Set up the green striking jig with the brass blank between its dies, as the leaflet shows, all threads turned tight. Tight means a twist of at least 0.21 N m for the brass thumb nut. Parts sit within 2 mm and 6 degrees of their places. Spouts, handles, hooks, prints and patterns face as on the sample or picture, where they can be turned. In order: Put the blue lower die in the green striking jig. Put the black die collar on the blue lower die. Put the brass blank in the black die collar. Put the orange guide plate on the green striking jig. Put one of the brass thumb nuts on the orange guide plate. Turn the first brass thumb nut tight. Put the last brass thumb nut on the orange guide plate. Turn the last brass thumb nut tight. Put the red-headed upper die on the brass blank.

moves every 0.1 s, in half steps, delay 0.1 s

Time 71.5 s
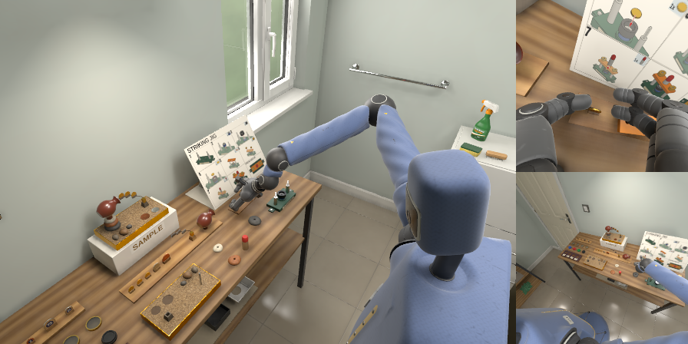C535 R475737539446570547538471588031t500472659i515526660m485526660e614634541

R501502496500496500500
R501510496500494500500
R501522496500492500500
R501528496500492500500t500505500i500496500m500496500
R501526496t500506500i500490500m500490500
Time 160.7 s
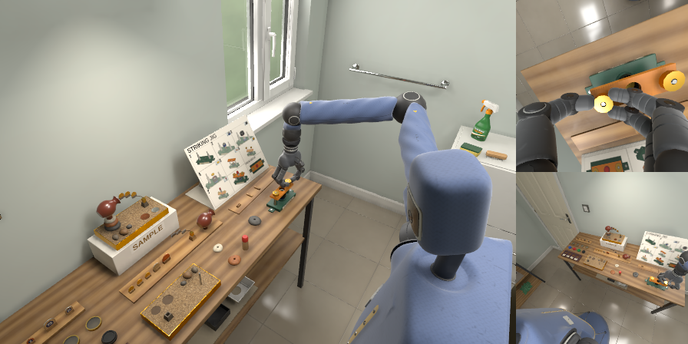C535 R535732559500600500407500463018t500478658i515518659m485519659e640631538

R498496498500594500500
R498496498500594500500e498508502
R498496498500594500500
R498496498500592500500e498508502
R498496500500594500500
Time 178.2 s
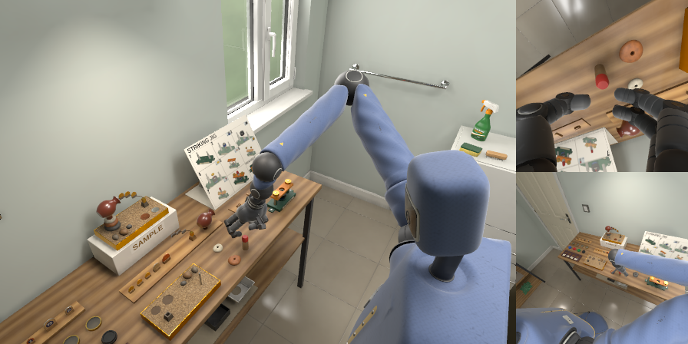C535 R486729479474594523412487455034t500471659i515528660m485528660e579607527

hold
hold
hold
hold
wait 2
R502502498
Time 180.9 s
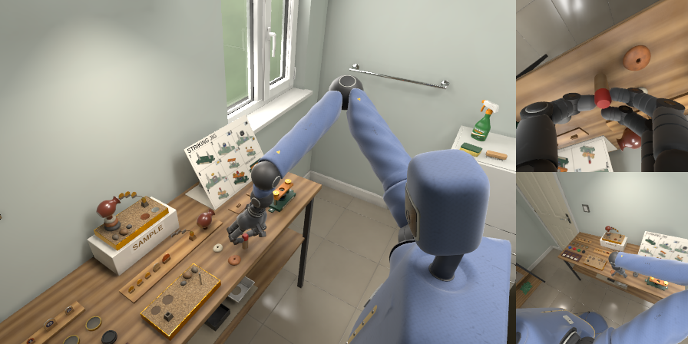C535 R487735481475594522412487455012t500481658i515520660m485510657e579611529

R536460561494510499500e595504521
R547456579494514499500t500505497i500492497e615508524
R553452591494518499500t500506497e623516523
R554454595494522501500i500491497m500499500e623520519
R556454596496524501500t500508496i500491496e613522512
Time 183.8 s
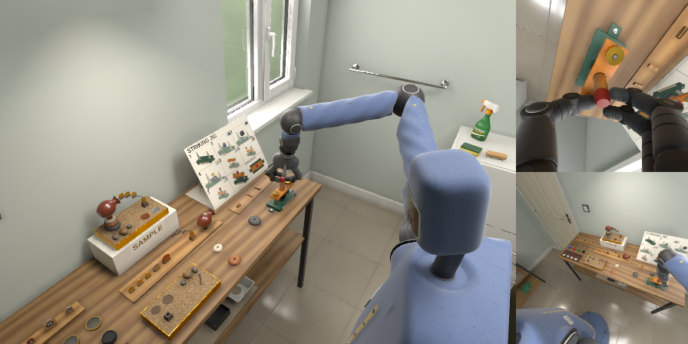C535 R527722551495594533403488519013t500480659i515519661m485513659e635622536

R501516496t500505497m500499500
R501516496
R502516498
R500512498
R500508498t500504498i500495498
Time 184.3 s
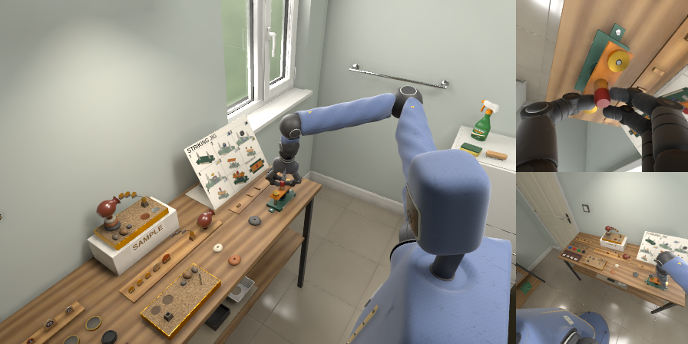C535 R527727551495594533403489519013t500480659i515519661m485512659e634625537

R499504496t500501499i500498499
Rt500499500i500501500m500501500
Rt500498500i500502500m500503500
R502498498t500496500i500503500m500504500
Rt500495500i500504500m500505500
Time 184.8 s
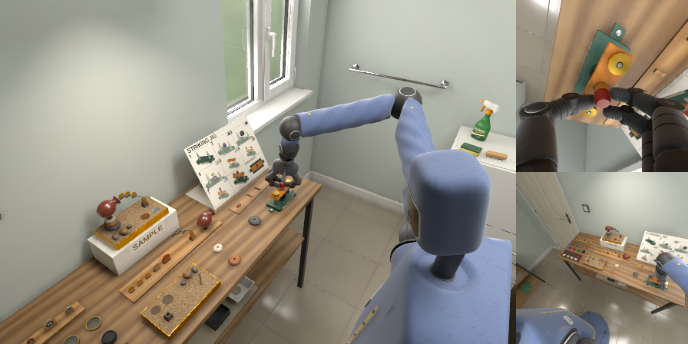C535 R527729551495594533403488519016t500478659i515521661m485514659e634625537

Rt500493500i500506499m500510501
Rt500496500i500504499m500510501
Ri500502499
hold
Rt500501500
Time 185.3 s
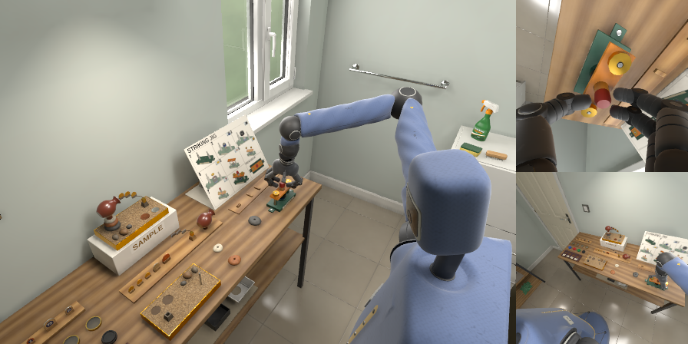C535 R527729551495594533403488519031t500472659i515526660m485525660e634625537

hold
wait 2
R500488498
R500480498e504492497
R501470496
R503462493t500496500i500504500m500504501
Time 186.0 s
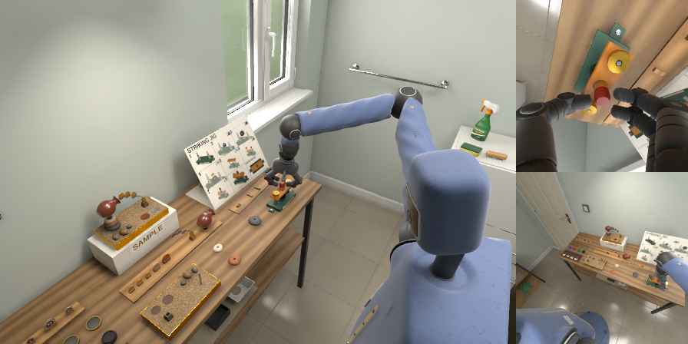C535 R527726551495594533403488519030t500473659i515526660m485525660e635623537

R510452484496500503500t500490503i500512506m500513506
R516442473495498507500t500486508i500512508m500514509e547496490
R526432459494498511500t500490507i500510507e564490484
R532430448492498511500m500505504e572488480
R531436451491498509500e562488480
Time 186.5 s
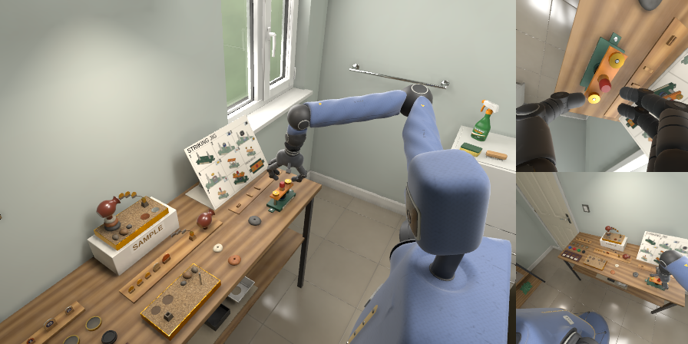C535 R531712544489595529403483519057t500460666i515539668m485540668e648620533

R526446457t500498501e546484482
R518462471496500503500t500499500e528486485
R509476482e519492491
R505486491e510498496
hold
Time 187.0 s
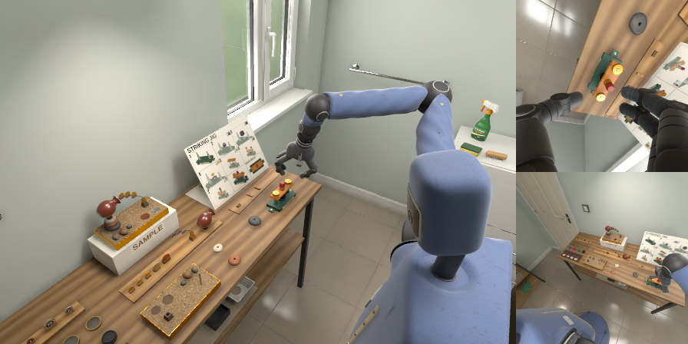C535 R536702536484595526404479518060t500458667i515540669m485541669e655616530

hold
Rt500500501
hold
hold
hold
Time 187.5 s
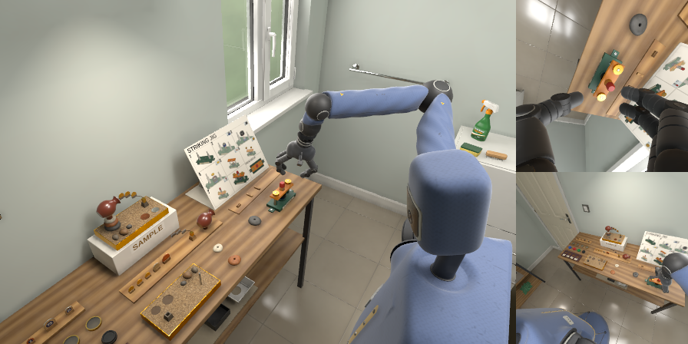C535 R536701536485596525404480519060t500458668i515540669m485541669e655616530

hold
hold
hold
hold
hold
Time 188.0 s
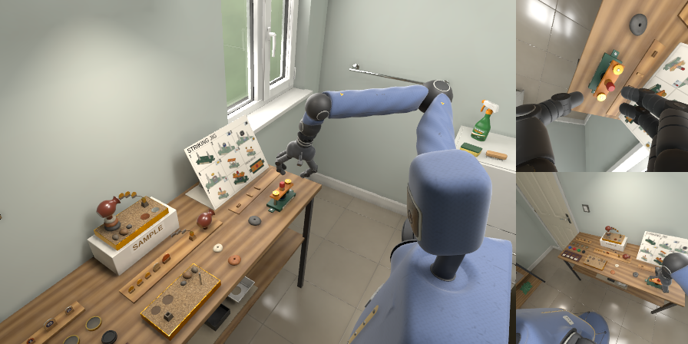C535 R536701536485596525404480519059t500458668i515540669m485541669e655616530

done
